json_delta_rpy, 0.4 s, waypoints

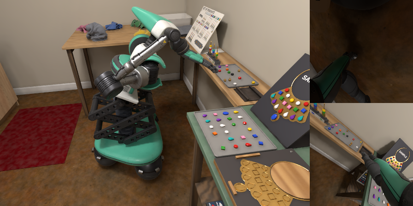R 342 -377 921, 0 1 -100, 100 0 0, 30, tips 55 104 74, 27 143 97, 5 153 102, -18 145 97, -40 123 85. L 178 451 73, -19 80 -57, -55 40 74, 96, tips 15 36 107, 22 -130 107, 3 -131 108, -13 -131 105, -31 -125 83. Base. Camera 72 -1206 1334, 9 83 -55, 99 -13 -4

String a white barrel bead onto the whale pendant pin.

{"right": {"position": {"x": 0.2, "y": -1.0, "z": -0.1}, "rotation": {"roll": -0.5, "pitch": -0.2, "yaw": 0.0}, "grip": 0.30, "thumb": {"thumb_x": 0.0, "thumb_y": -0.1, "thumb_z": 0.0}, "index": {"index_x": 0.1, "index_y": 0.1, "index_z": -0.2}, "middle": {"middle_x": 0.0, "middle_y": 0.4, "middle_z": -1.1}, "ring": {"ring_x": -0.2, "ring_y": -0.2, "ring_z": 0.4}, "little": {"little_x": -0.1, "little_y": 0.0, "little_z": 0.0}}, "left": {"position": {"x": -0.7, "y": 0.3, "z": 0.3}, "rotation": {"roll": -0.4, "pitch": -0.3, "yaw": 0.0}, "thumb": {"thumb_x": 0.3, "thumb_y": 0.1, "thumb_z": 0.1}, "index": {"index_x": -15.9, "index_y": 2.1, "index_z": -1.6}, "middle": {"middle_x": 13.5, "middle_y": 1.1, "middle_z": -0.1}, "ring": {"ring_x": 0.1, "ring_y": 0.0, "ring_z": -0.1}, "little": {"little_x": -0.1, "little_y": 0.3, "little_z": 0.4}}, "base": {"forward": 0.1, "left": -0.1, "turn_left": 0.0}}
